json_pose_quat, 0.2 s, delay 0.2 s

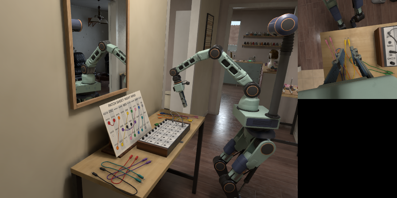R 466 -166 944, -36 8 -93, 23 97 0, 24. Base. Camera 622 1502 1450, 8 -96 -28, -99 -9 3
{"arm": {"position": [0.466, -0.166, 0.944], "rotation": [0.186, -0.116, -0.975, -0.021], "gripper": 0.024}, "base": [0.000, 0.000, 0.000]}

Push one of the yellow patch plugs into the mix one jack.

{"arm": {"position": [0.464, -0.192, 0.896], "rotation": [0.257, -0.216, -0.940, -0.057]}}
